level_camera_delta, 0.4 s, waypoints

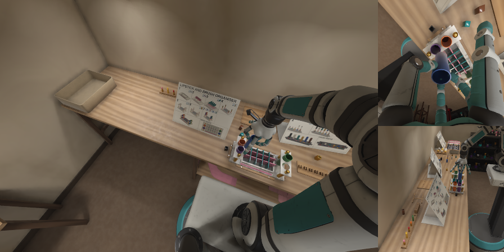R 336 628 337, -1 100 1, 93 1 -37, 34, tips 0 -25 146, 100 -33 140, 15 21 146, -14 20 146, -91 -29 145. Base. Camera 1676, 0 83 55, 100 0 0

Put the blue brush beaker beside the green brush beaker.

R647492439499500499485t500514493i500500500m493490495r508489494l500500500 B500500500
